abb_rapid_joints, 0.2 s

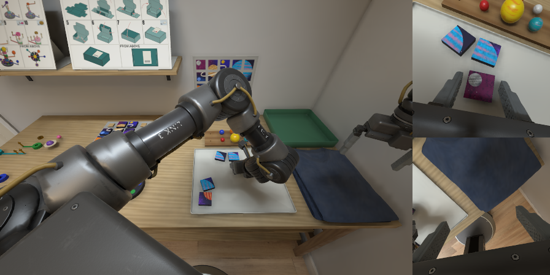R joints 125 20 -125 83 -72 35 149, 589 -233 270, 0 0 -100, 0 -100 0, 110. L joints 99 -11 -132 94 -79 -17 56, 563 111 48, 50 40 -77, 62 -78 -1, 60. Torso joints 707. Base. Head 29 43. Camera 123 39 608, 64 35 -68, 48 -88 0
T_ROB_R: MoveAbsJ [124.7,19.7,-125.4,83.3,-71.9,34.7,148.9], vmax, fine, tool0;
T_ROB_R: g_MoveTo 110.0;
T_ROB_L: MoveAbsJ [99.2,-11.4,-131.8,93.6,-78.5,-17.2,55.8], vmax, fine, tool0;
T_ROB_L: g_MoveTo 59.9;
Set_torso [706.6];
Set_base [0.0,0.0,0.0];
Set_head [28.6,43.0];

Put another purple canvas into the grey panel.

T_ROB_R: MoveAbsJ [124.6,19.6,-125.4,83.3,-72.0,34.7,148.9], vmax, fine, tool0;
T_ROB_L: MoveAbsJ [99.0,-11.7,-131.8,93.2,-78.6,-17.5,55.8], vmax, fine, tool0;
